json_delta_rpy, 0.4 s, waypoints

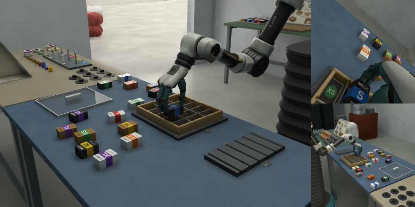R 514 -319 82, 0 0 -100, 100 -5 0, 55, tips 15 10 124, 23 81 125, 6 80 125, -10 42 56, -22 41 51. Base. Camera 1205 411 499, -60 -71 -38, -76 65 -2

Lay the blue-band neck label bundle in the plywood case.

{"arm": {"position": {"x": 2.6, "y": -0.7, "z": -13.3}, "grip": 0.43, "thumb": {"thumb_x": 0.6, "thumb_y": 14.6, "thumb_z": -0.8}, "index": {"index_x": -0.8, "index_y": -6.4, "index_z": -0.8}, "middle": {"middle_x": -0.1, "middle_y": -8.4, "middle_z": -1.7}, "ring": {"ring_x": -0.2, "ring_y": 0.2, "ring_z": -0.2}, "little": {"little_x": 0.4, "little_y": 0.0, "little_z": -0.1}}, "base": {"forward": 0.0, "left": -0.7, "turn_left": 0.0}}
